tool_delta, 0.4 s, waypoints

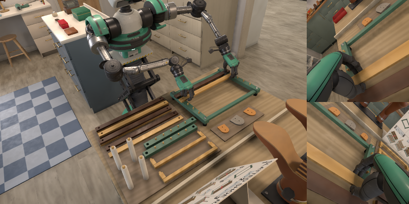R 115 775 936, 0 100 -1, 53 0 -85, 28, tips 14 24 125, 23 67 126, 6 67 125, -10 43 56, -22 42 51. L 399 775 1114, 0 100 0, -53 0 85, 28, tips 15 -25 124, 24 -68 125, 7 -68 125, -10 -43 56, -22 -42 51. Base. Camera 839, -7 65 76, 99 11 0

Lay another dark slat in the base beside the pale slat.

R488499475500500500510t501497500i500506499m500505500r500498506l500498504 L511502475500500500509t500505500i500495500m500496500r500502506l500502505 B500500500
